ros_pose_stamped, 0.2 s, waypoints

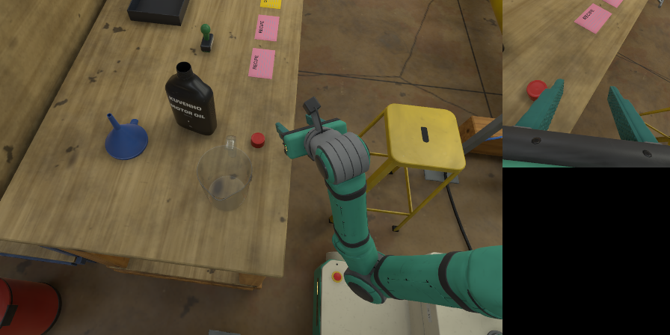R 382 -363 951, 23 -70 -68, -91 -39 9, 70. Camera 457 83 1577, 3 -44 -90, -99 -12 3
pose: {position: {x: 0.3820, y: -0.3629, z: 0.9512}, orientation: {x: 0.775, y: -0.487, z: 0.310, w: 0.256}}
gripper: {position: 0.0702}

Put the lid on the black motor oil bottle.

pose: {position: {x: 0.3852, y: -0.3635, z: 0.9511}, orientation: {x: 0.787, y: -0.469, z: 0.311, w: 0.252}}
